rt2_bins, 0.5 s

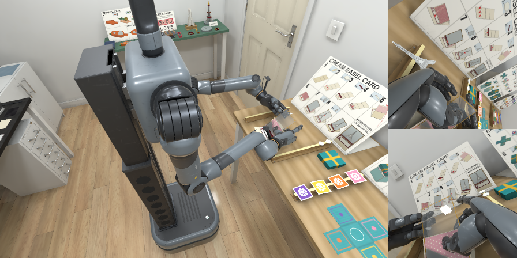R 582 -21 53, 36 85 -39, 93 -37 7, 57, tips 20 28 123, 32 134 105, 6 67 124, -17 99 121. L 622 41 94, -8 -100 2, -77 7 63, 31, tips 17 -23 123, 26 -70 124, 6 -70 124, -13 -40 66. Base. Camera 38 -568 778, 13 68 -72, 96 -26 -8

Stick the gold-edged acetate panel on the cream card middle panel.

0 128 127 134 128 128 128 112 128 128 128 128 128 128 128 126 129 128 128 128 135 172 138 128 128 128 173 128 128 128 128 128 128 128 128 128 128 128 128 128 128 128
